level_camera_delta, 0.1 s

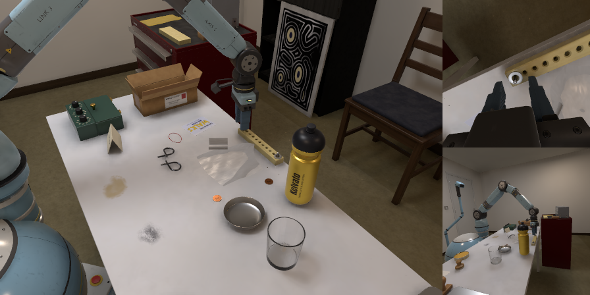R 71 627 963, 0 100 0, 28 0 -96, 38. Camera 1416, 0 61 80, 100 0 0

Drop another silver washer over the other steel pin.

R495457497
